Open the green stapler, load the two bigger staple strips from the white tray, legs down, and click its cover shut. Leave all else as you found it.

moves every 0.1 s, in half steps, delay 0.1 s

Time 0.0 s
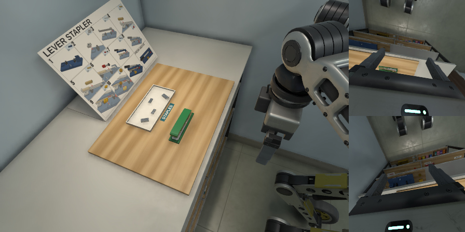C550 R582611371500600500456500410110e632569422 L542594317500600500456501410110e563554250

hold
B504500505
B513500516
B526501532
L496502499 B539502548
R496502499 B549503560
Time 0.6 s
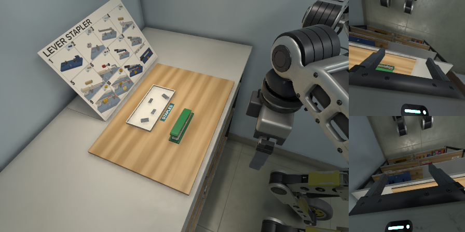C550 R568611369499600500464500407110e614569424 L533593312500600500464500407110e559554247

B556503568
B558503571
R498500499 B557503570
B552503565
B545503556
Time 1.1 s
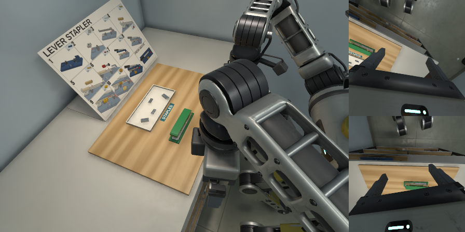C550 R528611358500600500488500401110e558568423 L508594295500600501488501401110e550554238

B534502543
B522501527
R504498501 B509500511
R503498503 L503498503
hold
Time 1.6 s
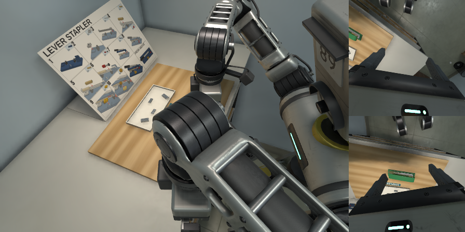C550 R514611352500600500497500400110e538569419 L500594287500600501497501400110e547554234

hold
hold
hold
hold
R492508499491524495492 L495514520505490491494
R482514498484548490483 L492528540510478483486
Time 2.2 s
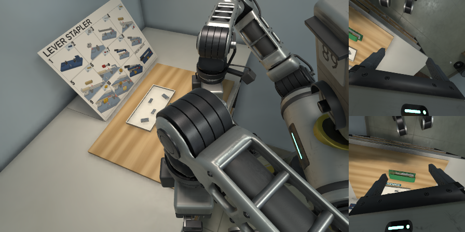C550 R514612352501600498491498400109e539569420 L500594288502600502500502400105e546554235

R473518499479560486500 L488538557515468476500
R473518497478564486491e508518526 L487542566519464471492e457514531
R473520497476566485500e511518527 L485546571520460469500e454518533
R471518498476566485490e513520528 L483548572520460469491e454524528
R469518497478566486500e513522528 L482546574522460469500e453530524
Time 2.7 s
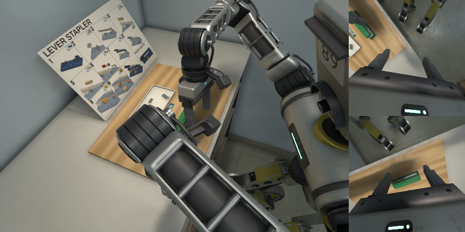C550 R507617351506597475437484424074e541574426 L496606306524594522534513407079e534558243

R469518497478566486491e514520526 L482546574522460468491e455534520
R469518497478566486500e516520527 L482544574520458467500e457536519
R469518497478566486491e518520528 L479544575520458467492e460538518
R467518499477566487500e518518526 L479544575522460469500
R467516499475566487491e519516524 L478544573522460469491
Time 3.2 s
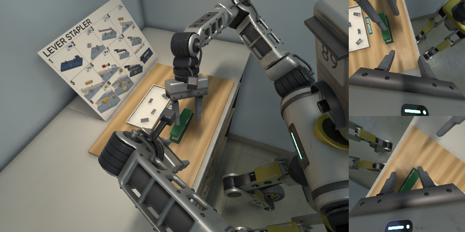C550 R498622351496589454404484478056e545580433 L491618326537578550570512429062e523568249

R466516501476566485500e520512520 L479542571520460469500
R466516501478566486492 L478540568519462471495
R468516501479562486500 L480536561518466474500
R471514503481554489500 L483528547514472479500
R482508502488534492500 L491516526508484490500
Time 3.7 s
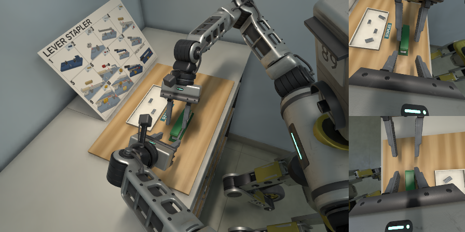C550 R490626351477579444407498536039e549582437 L486628342535559573590500457048e515579251

hold
R500500500 L500498500502500501500
hold
hold
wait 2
R501514498 L507516511
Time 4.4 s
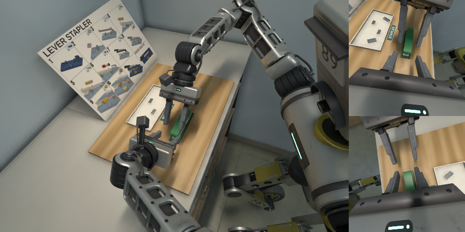C550 R489626351475579444409500541039e549582437 L485628343534557575591500459048e515580251

R503530499 L513534522
R502540501 L516548531
R502540501 L516550531e488516521
R503534499 L513544524
R502526501 L507534511500498500500
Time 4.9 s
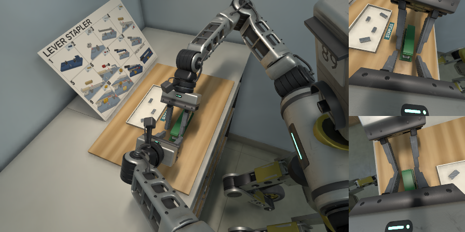C550 R489634351475579444409500541039e548585438 L489638350534557575591500459048e512584255

R500516500 L501520503
R500508500500498500480 L500508500500500500481
L500502500
R500500500500500500500 L500502500
hold
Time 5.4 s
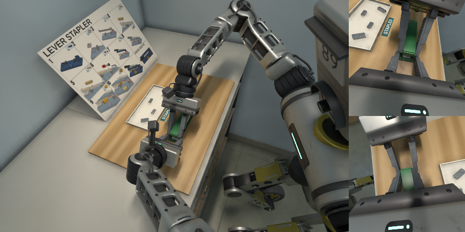C550 R490637351475579444409500541027e548586438 L489642351533557575591500459038e512586255

hold
hold
R500500500500500500490
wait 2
R500496500497500503500
R500492500492500504500
R499486502487500506500
R501482503483500507500
R501478504482500508500
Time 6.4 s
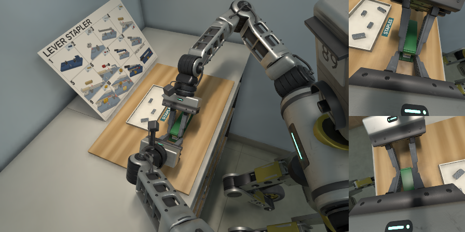C550 R490635351473574439409500541027e551589441 L489642351533557575591500459038e512586255

R502476507485500507508e526514518
R505470510487500506500
R508462518492500504500
R513452530493500502500
R518448540495500502500
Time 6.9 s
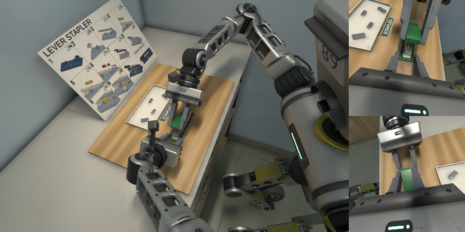C550 R491627354469564430409500541027e559593446 L489642351533557575591500459038e512586255

R523452555503500499500
R528460565510500495500
R531472573513498494500
R534486578515500493500
R535502580515500493500
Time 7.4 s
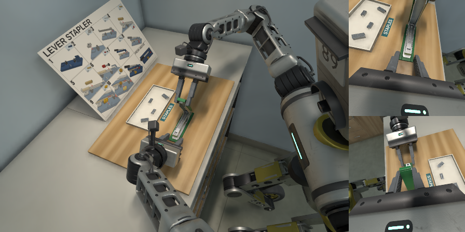C550 R498617370470568433409500541027e570598450 L489642351533557575591500459038e512586255

R535516580515500493500
R534532578515500493500
R531542573515500493500
R527554563513500494500
R522560550513500494500
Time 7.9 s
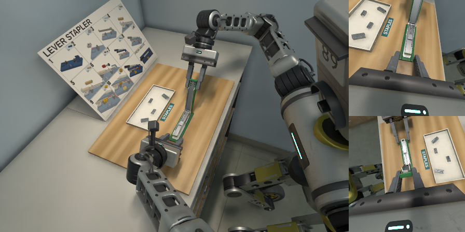C550 R507623390474578443409500541027e581609453 L489642351534557575591500459038e512586255

R516562538513500494500
R512558526510500495500
R507552515508500496500
R504542508508500496500
R501530503
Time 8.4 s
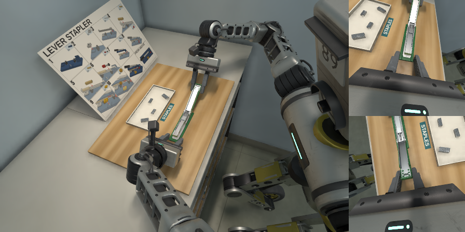C550 R511638398478583449409500541027e586614453 L489642351534557575591500459038e512586255

R500520500504500499500
R498510499503500499500
R498504499
hold
hold
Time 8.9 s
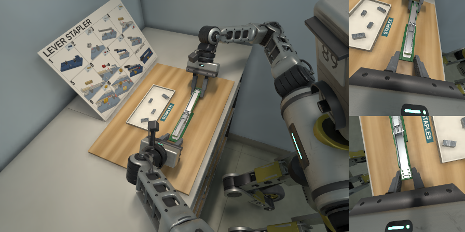C550 R511642399479585452409500541027e586614453 L489642350533557575591500459038e512586255

R500498500500500500513 L500502500500500500510
L500500500
R500496500 L502498501
R498492499 L501496498
R500476500 L493492485
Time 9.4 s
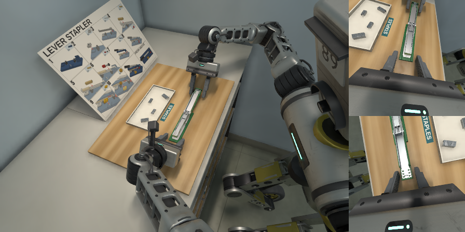C550 R511641398479585452409500541040e586614453 L489642350533557575591500459048e512586255

R498458499502498501500 L486490467
R485448499508484503500 L481490457
R470452500516468503496 L480490455
R455472501524452504500e424422488 L478488454e511492476
R445492499530440504496 L479488457
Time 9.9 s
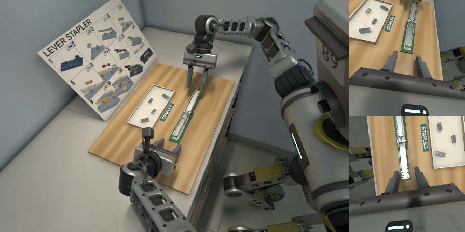C550 R506631398484588455403496525036e574603452 L485639341533557575591500459048e513585249

R439498504534436506500 L481488457
R440504502534436506496 L484492462
R439502504533434508500 L489494477
R437500505533434508496 L496498492
R437500505532436505500e430460447
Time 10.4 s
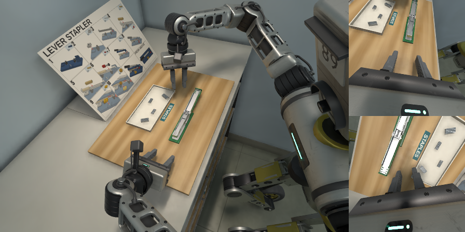C550 R490630399500598480407492465024e552587441 L481637332533557575591500459048e515585245

R440502502530440506500
R459514502521458506500
R478526503511478504500
R493520502504492501500
R498508499
